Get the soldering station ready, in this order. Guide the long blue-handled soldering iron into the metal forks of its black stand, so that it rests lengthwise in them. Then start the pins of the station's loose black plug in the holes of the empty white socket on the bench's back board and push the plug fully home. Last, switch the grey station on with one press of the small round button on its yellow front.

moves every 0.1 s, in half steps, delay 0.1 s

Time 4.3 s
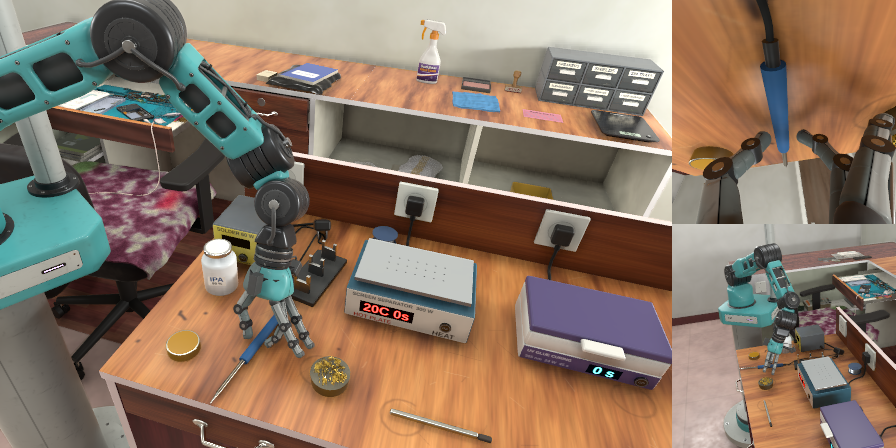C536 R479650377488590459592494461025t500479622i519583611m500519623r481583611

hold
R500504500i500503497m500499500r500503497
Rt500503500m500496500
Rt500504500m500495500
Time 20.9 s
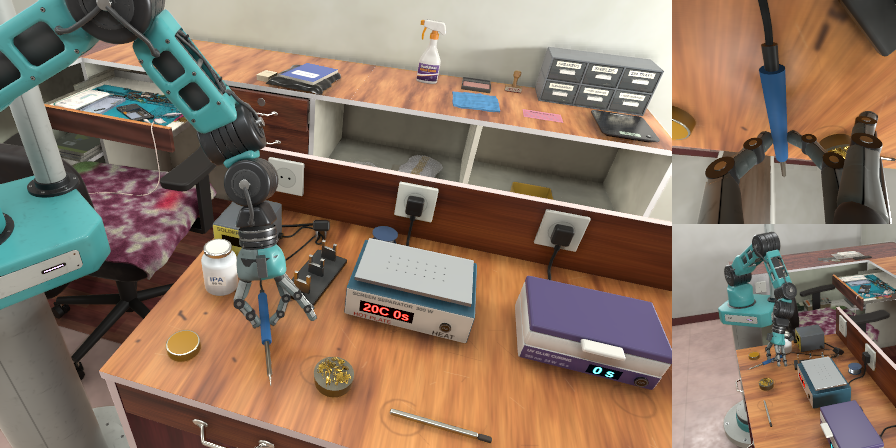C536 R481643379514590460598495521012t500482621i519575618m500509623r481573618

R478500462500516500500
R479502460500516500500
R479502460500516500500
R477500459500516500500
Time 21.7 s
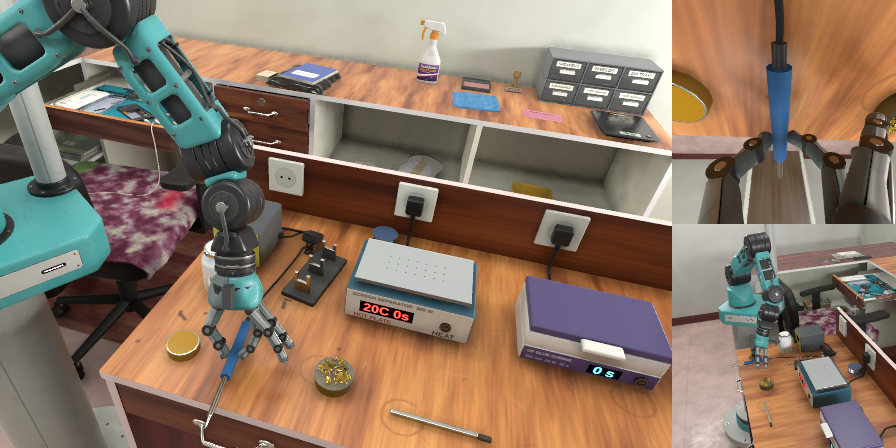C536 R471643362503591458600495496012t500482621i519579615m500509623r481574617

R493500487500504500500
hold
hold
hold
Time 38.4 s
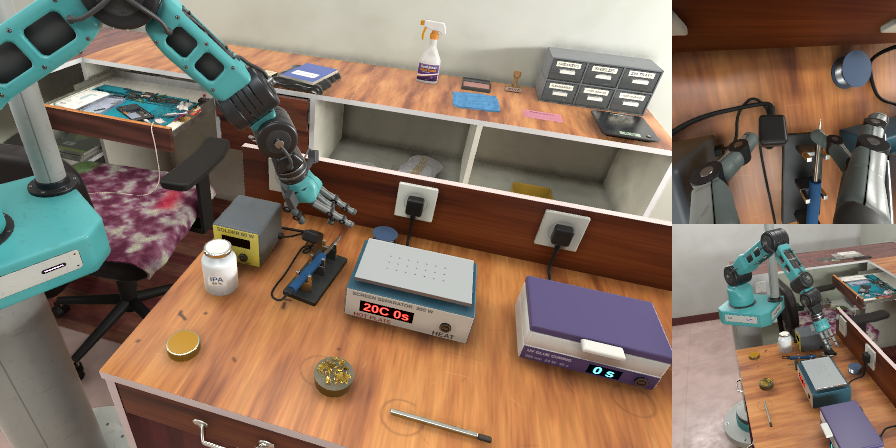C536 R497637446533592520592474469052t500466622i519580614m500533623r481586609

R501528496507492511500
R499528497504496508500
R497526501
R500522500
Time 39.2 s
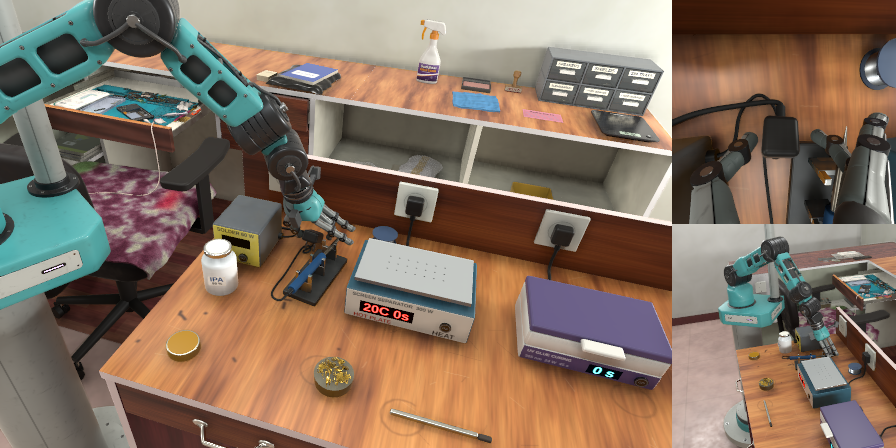C536 R497645445525594525594482473052t500466622i519580614m500533623r481586609

Rt500505500m500495500
Rt500509500m500491500
Rt500511500m500489500
Rt500512500m500488500
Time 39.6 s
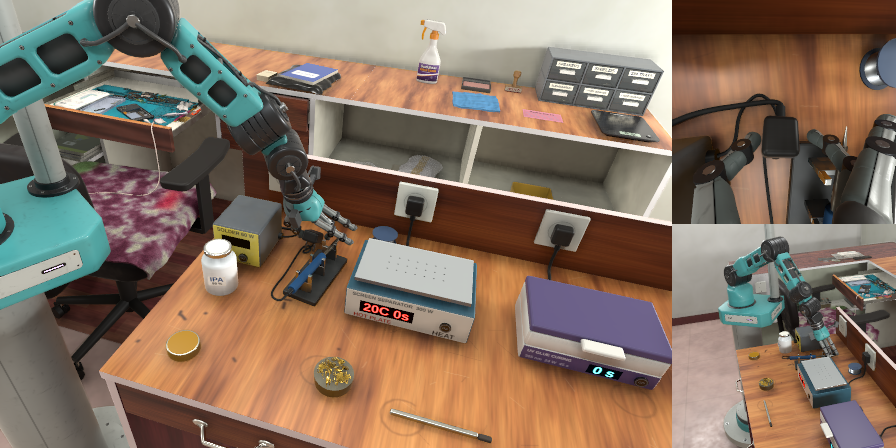C536 R497645445525594525594482473039t500472622i519586609m500526623r481586609

Rt500508499m500489498r500499501
Rt500517494i500498502m500475490r500496503
Rt500527487i500495504m500461478r500495504
Rt500529486i500493506m500459476r500495504
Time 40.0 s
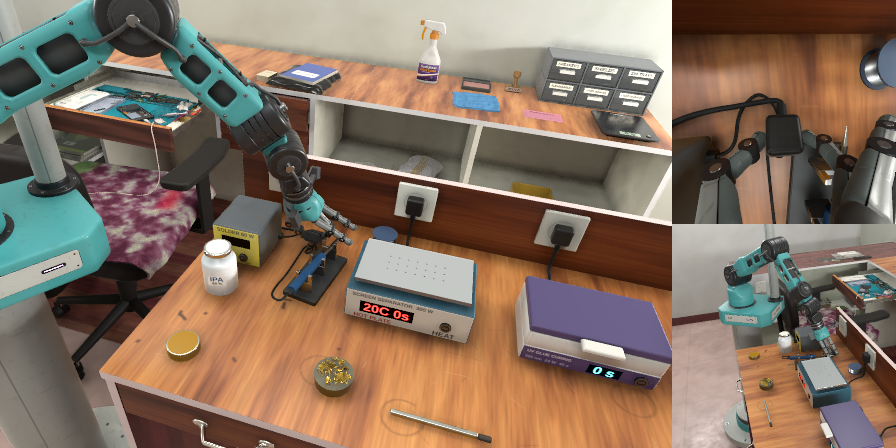C536 R497645445525594525594482473030t500477622i519584610m500522622r481583611

Rt500530485m500458475r500495504
Ri500495504r500495504
Rt500529486i500495504r500494504
Rr500494504
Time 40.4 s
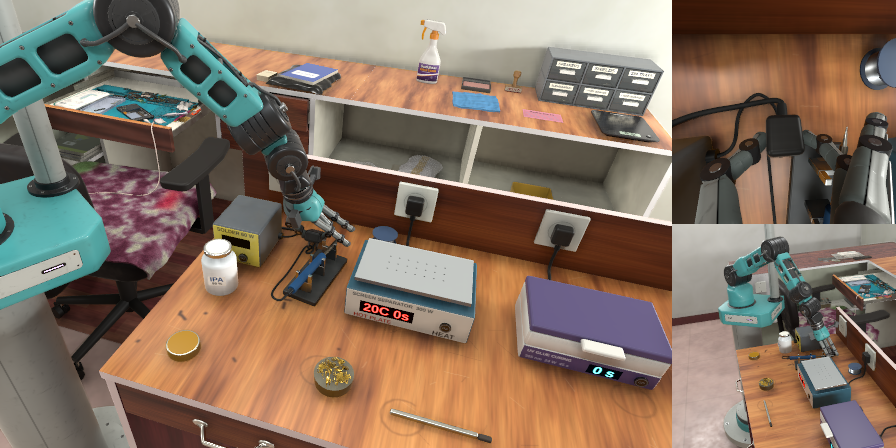C536 R497645445525594525594482473030t500478621i519578615m500522622r481577615

R500498500i500497502r500494504
R501490503r500494503
R504480508
R507472513500498500500i500499501r500496502
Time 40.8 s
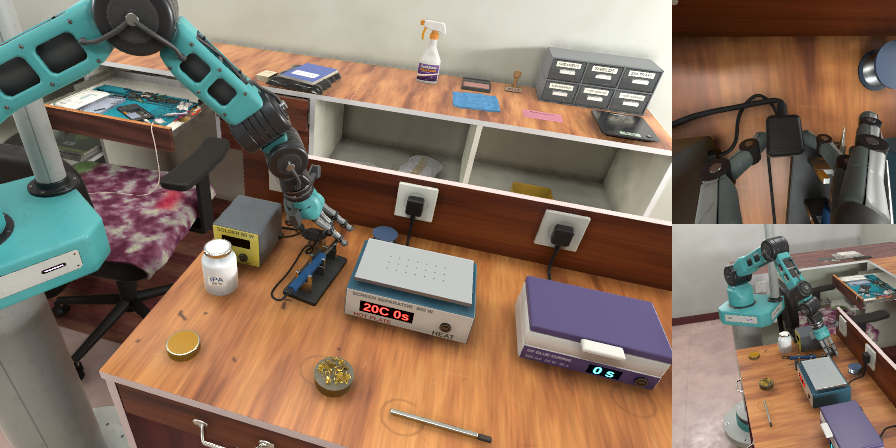C536 R497643446525594525594482473030t500478621i519575618m500522622r481570620

R506468514i500498501r500495502
R507470513
R505476510i500499500
R505486506
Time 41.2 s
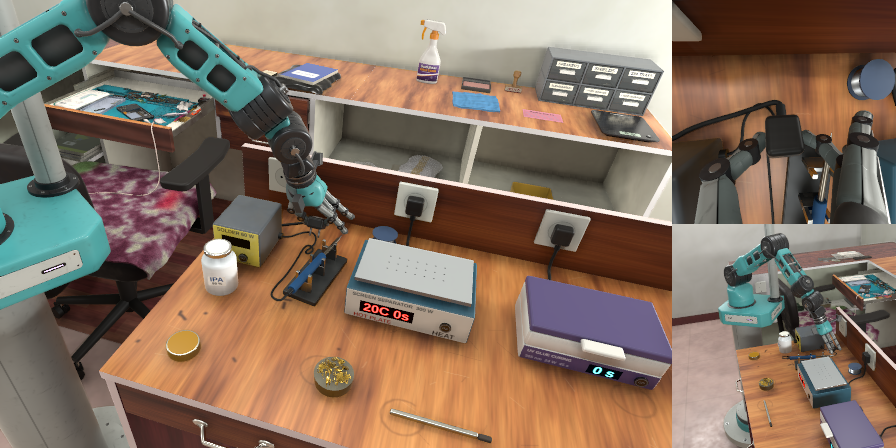C536 R498637449524594525595483474030t500477621i519570620m500521622r481566621

hold
hold
R503494499501494496500
R501490498500484494500
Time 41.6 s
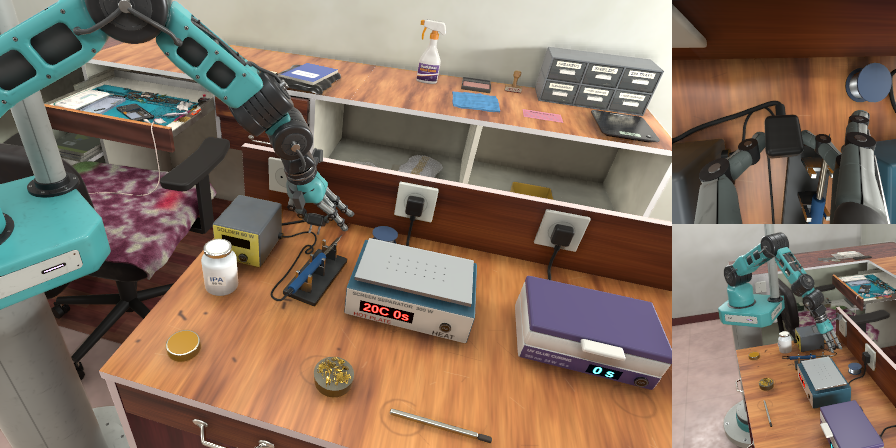C536 R497636449524594526595482476030t500477621i519570621m500521622r481566621

R496484499497470491500
R494480500495460488500
R490478499496452486500
R488480498496446486500
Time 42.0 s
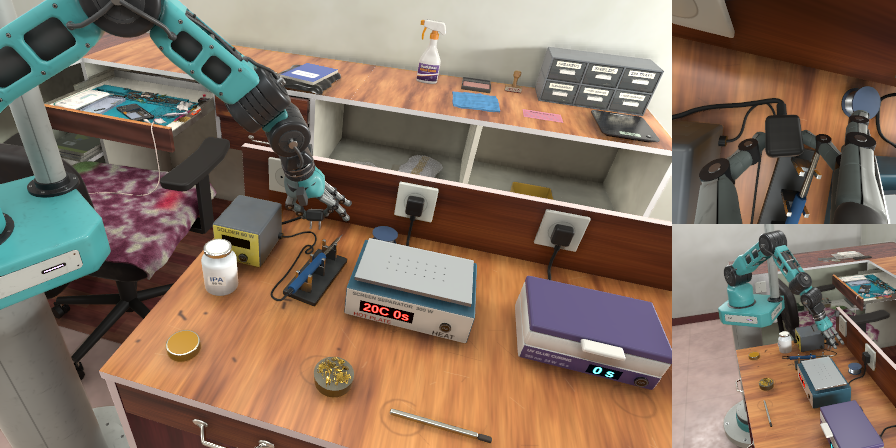C536 R496632449524592530596473505030t500477621i519570621m500521622r481566621

R488482498494444486500
R487484500494442486500
R487486502496444484500
R489488501497444482500
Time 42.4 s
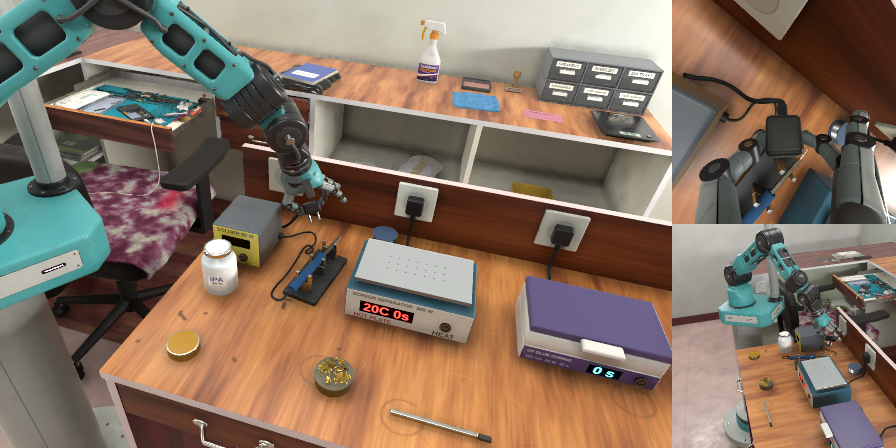C536 R494629449522591536581463545030t500477621i519570621m500521622r481566621

R492488500495444482500
R493490502495444482500
R493492502497444482500
R493492502498446480500
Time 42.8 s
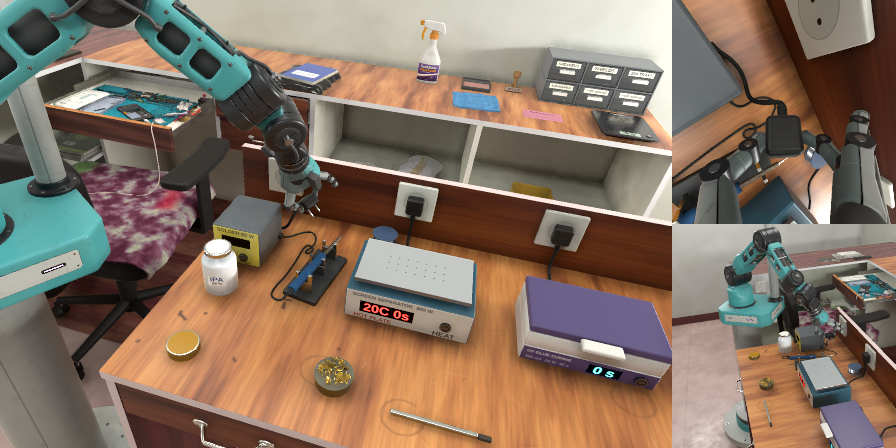C536 R492626449518589542549455575030t500477621i519570621m500521622r481566621

R492492506498446479500
R491494508498446479500
R491496510498446479500
R490496512499446477500
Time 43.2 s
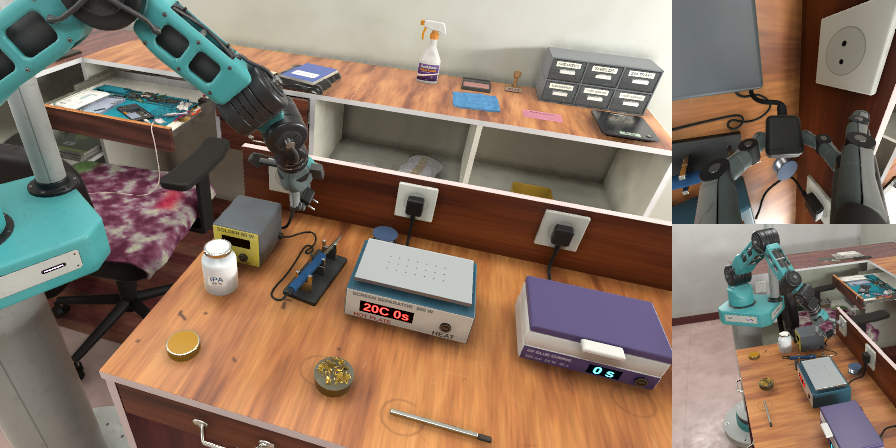C536 R490625451514587548507451587030t500477621i519570621m500521622r481566621

R490496514499448475500
R488498513499448475500
R486498517501448475500
R486500519502448473500
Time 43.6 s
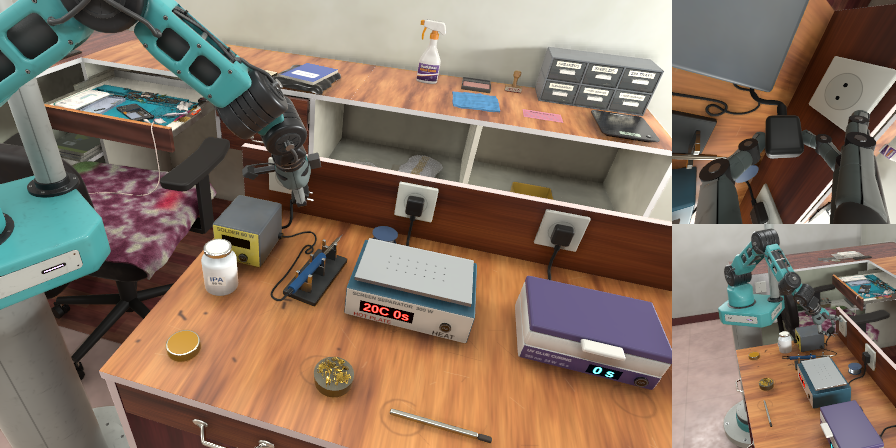C536 R487624455511584553463454581030t500477621i519570621m500521622r481566621

R485502521503448471500
R483502520503450471500
R481504521503450471500
R480506523503450470500
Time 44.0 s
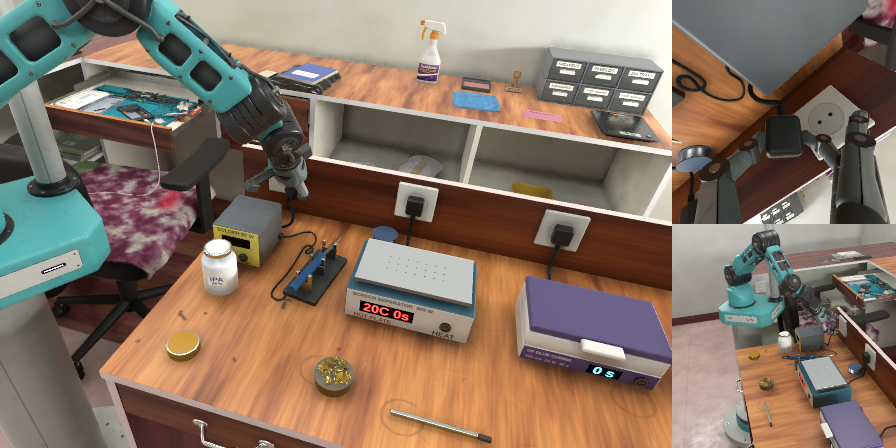C536 R484625459507581558426465558030t500477621i519570621m500521622r481566621

R478508525503450470500
R477508526503452470500
R478508525504456472500
R479508521505462476500
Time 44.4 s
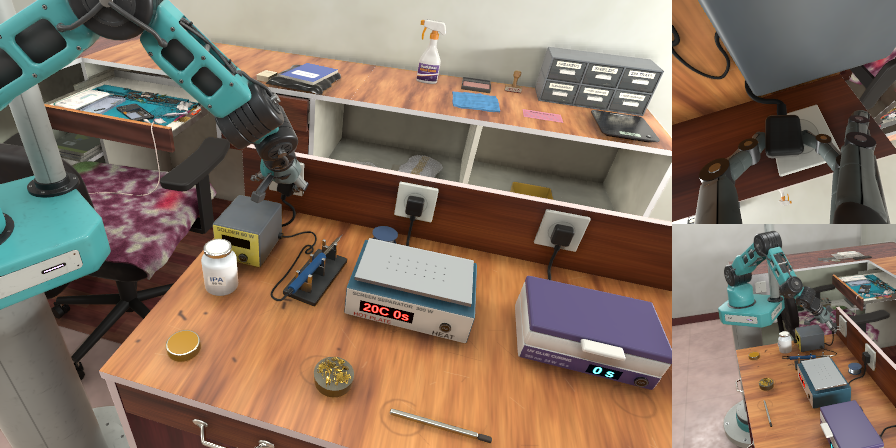C536 R479626465503578563405483526030t500477621i519570621m500521622r481566621

R485506514503472482500
R491504510502482488500
R496502505502490494500
hold
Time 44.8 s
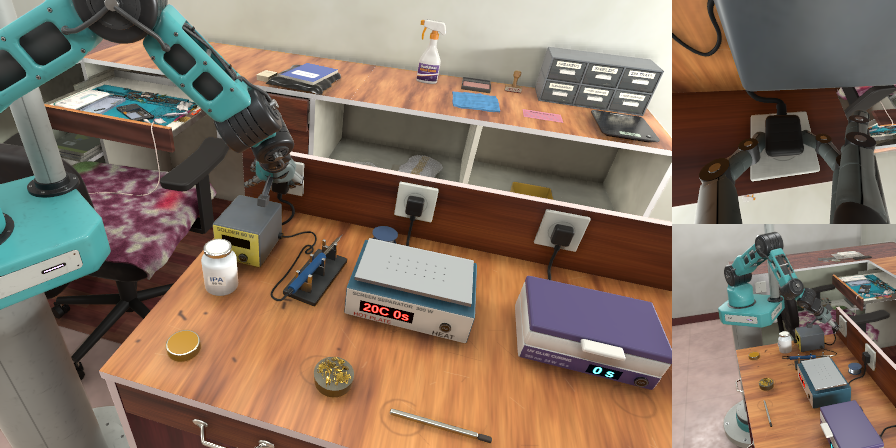C536 R476627467501576565401493510030t500477621i519570621m500521622r481566621

hold
R500500500
hold
R499502502501500496500
R499504504502498494500
R498504508502498494500
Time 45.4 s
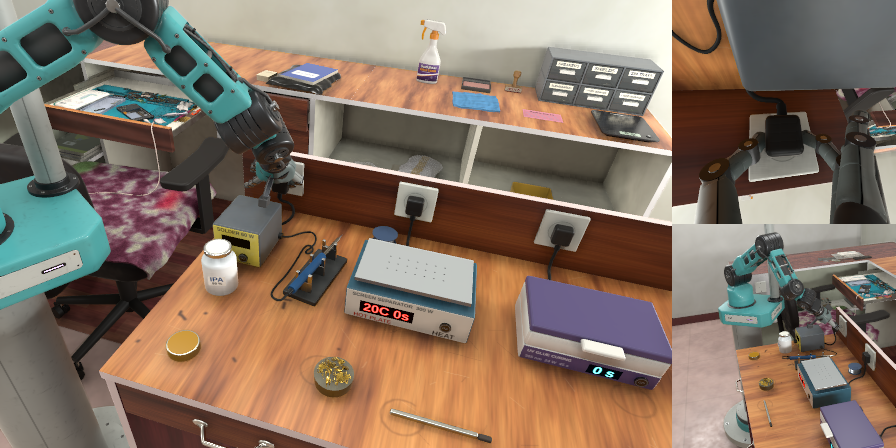C536 R476628468502576565401494510030t500477621i519570621m500521622r481566621

R499502510501498496500
R501500511
R503500511
hold
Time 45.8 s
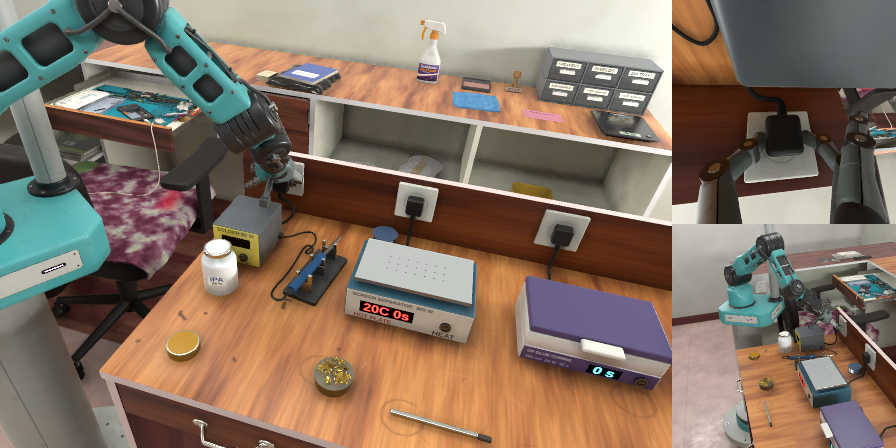C536 R476628470503575566400496508030t500477621i519570621m500521622r481566621

hold
hold
R501502509503502499500
R503502518503506499500
R506502523502506501500
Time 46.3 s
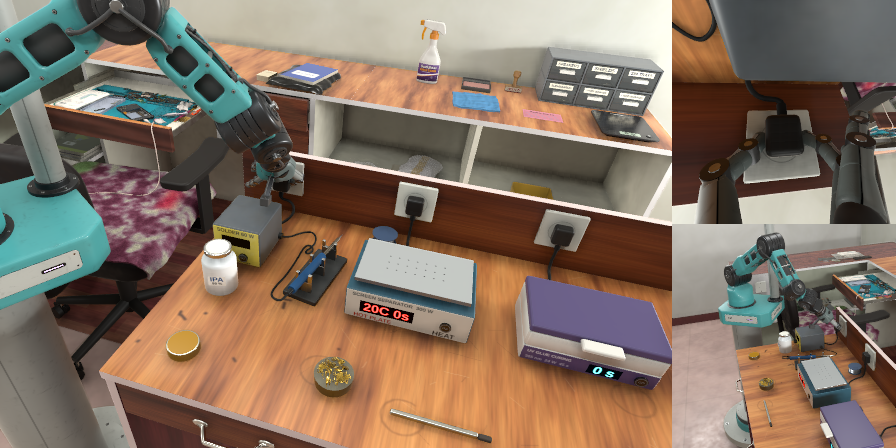C536 R476628471504575566401497510030t500477621i519570621m500521622r481566621

R507504525502504501500
R506502527
R508502530
R507502525501500498500
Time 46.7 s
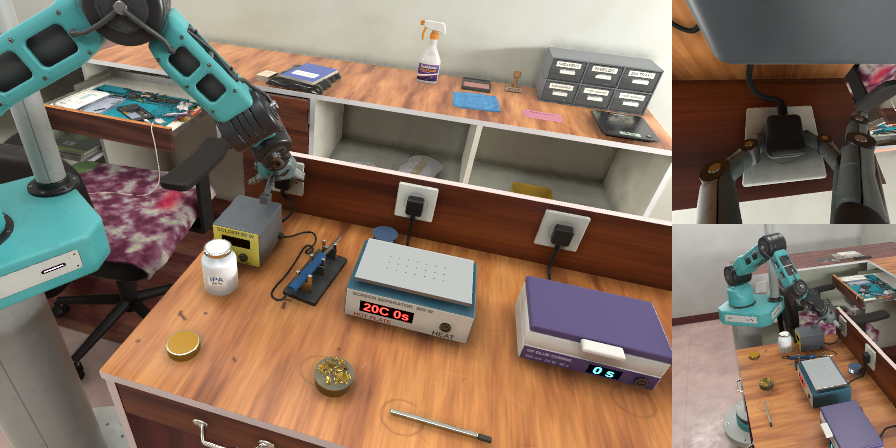C536 R477629474505575566401496513029t500478620i519570621m500522622r481566621

hold
hold
R502502515
R500500506
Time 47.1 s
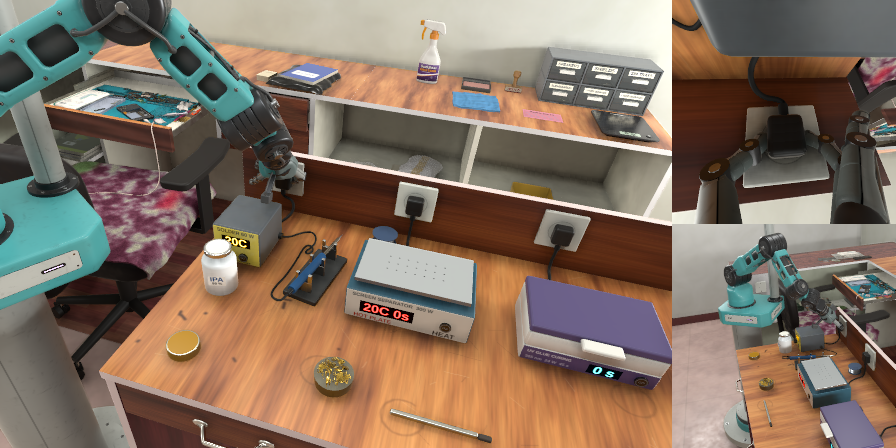C536 R478629474505575566401496513029t500479620i519570620m500523622r481566621

R498500499
R497502495
R497502495
hold
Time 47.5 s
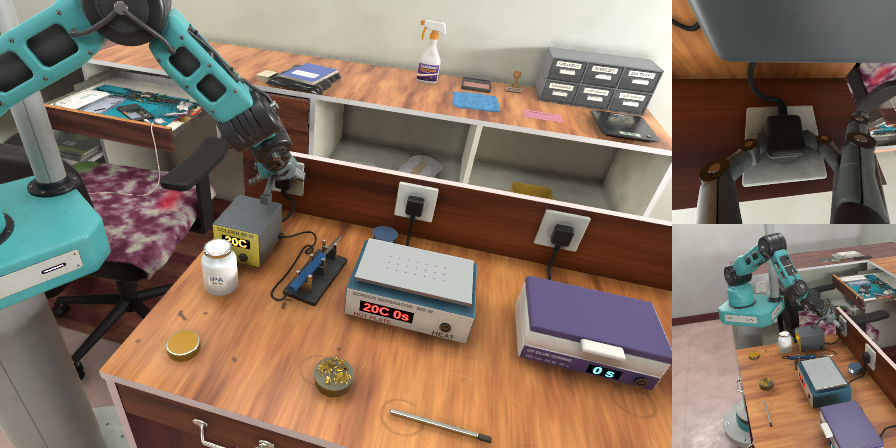C536 R477629474506574567401497512029t500478621i519570620m500522622r481566621

hold
Rt500516495i500502499m500476492
Rt500501500i500501500m500499500
R499502496t500499500m500500501
Rm500501500
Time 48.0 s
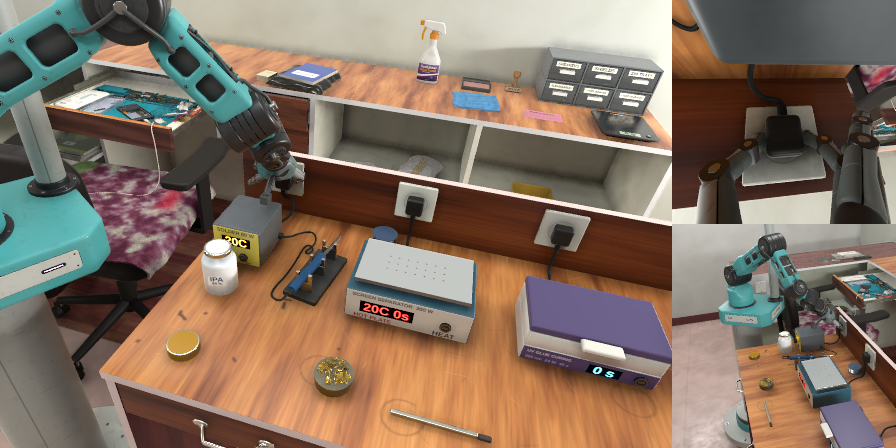C536 R477629473506574567401497512034t500475621i519571620m500524623r481566621

Rt500500499
Rt500500499m500500499r500501499
Rt500496500i500502499m500503500r500504498
Rm500504500
Ri500502499r500503499
Ri500506496r500507496
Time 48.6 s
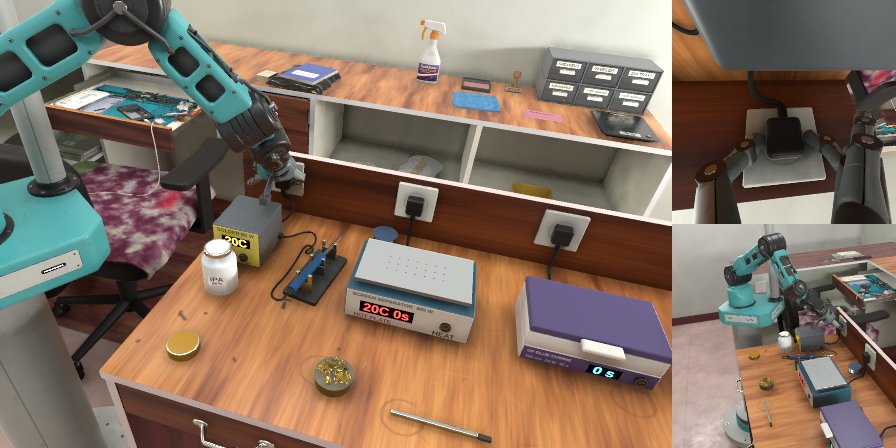C536 R477629473506574567401497513039t500473621i519573619m500527623r481569620

Rt500498500r500512493
Ri500510493r500513492
Rt500498501i500506495r500511493
Rr500507495
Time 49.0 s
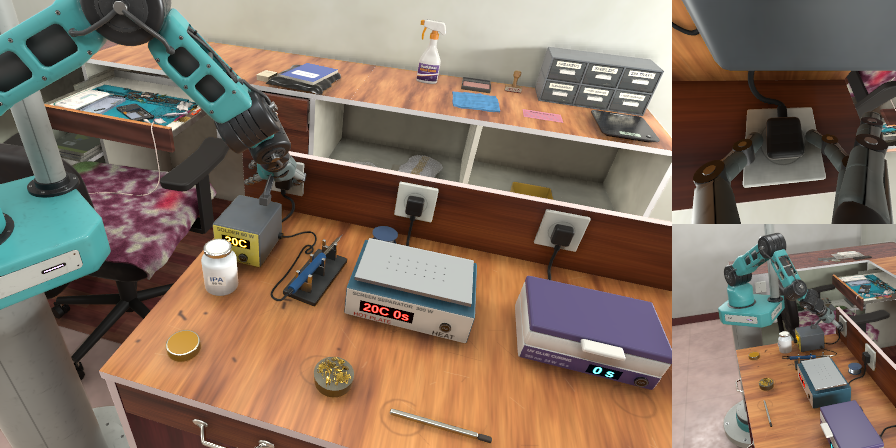C536 R477629473506574567401497513042t500471621i519579615m500528623r481580613

Ri500503497
R499492496t500496500i500504497m500504500r500502498
R496480484t500493500m500508500
R492466470499500502500t500490500m500511500
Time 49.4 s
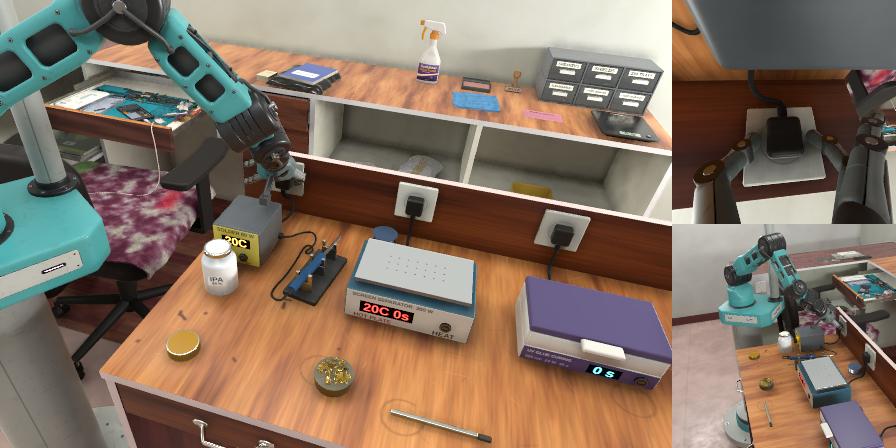C536 R477627472506574567401497513046t500469622i519580614m500530623r481585610

R489456455498500508500t500488500i500503497m500512500
R485452439495498515500t500487500i500503497m500512500
R481458425492496525500t500487500i500503497m500512500
R480466416488496532500t500487500i500504496m500512500
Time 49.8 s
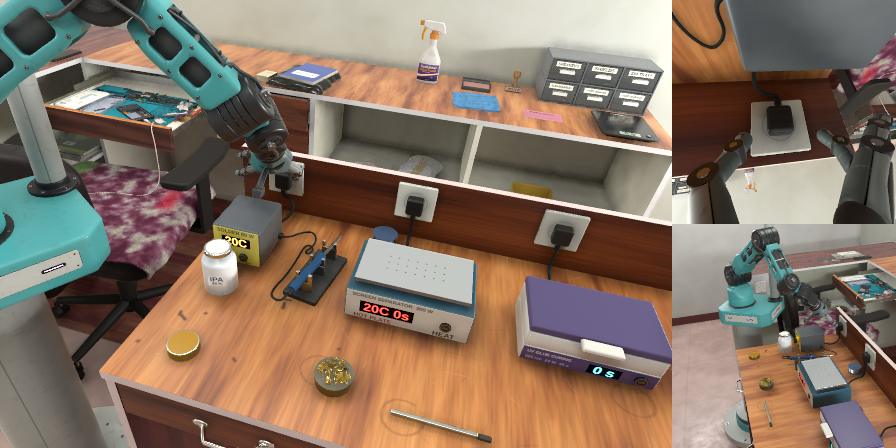C536 R474618461499576565401489512072t500457622i519582612m500543623r481586609

R478472414487496536500t500488500m500512500
R475480411489496536500t500489500m500512500
R471488403489496534500t500490500m500511500
R469498403488494532500
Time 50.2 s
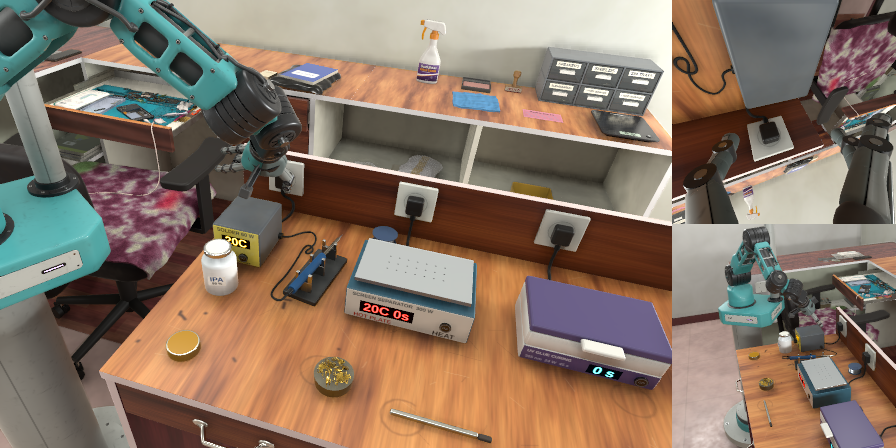C536 R468613441477579557407465512100t500444622i519582612m500558623r481586609

R467506402488494532500t500494500
R468520419491496531500
R470538441491498529500
R476556468494498527500
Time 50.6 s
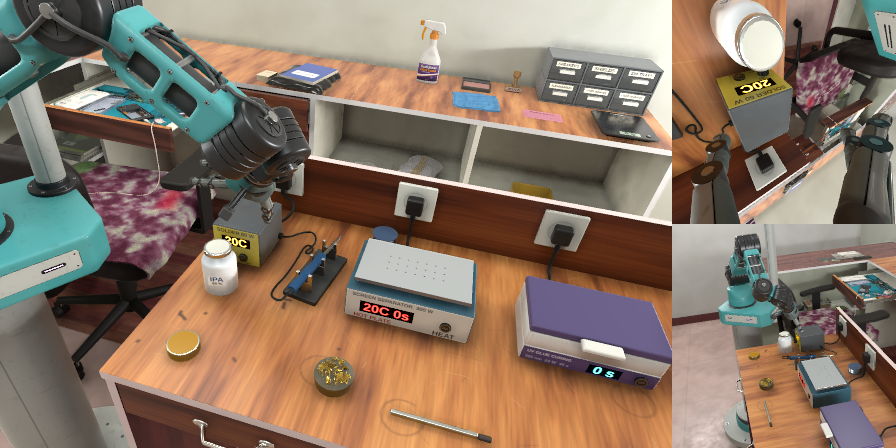C536 R461615421457576550417445513106t500436622i519582612m500563623r481586609

R483564493495498524500
R487558509497500518500
R490544512498500512500
R496528507498500506500
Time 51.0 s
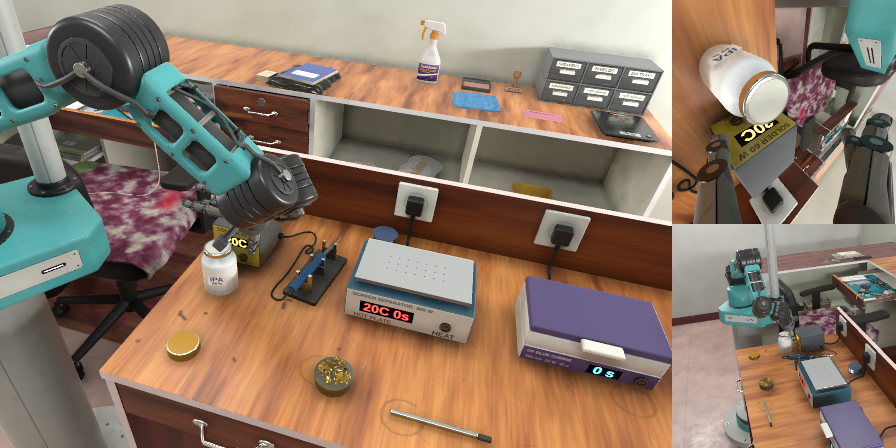C536 R457628419445569547427433514106t500436622i519582612m500563623r481586609

R499512504499500502500
hold
hold
R494506505
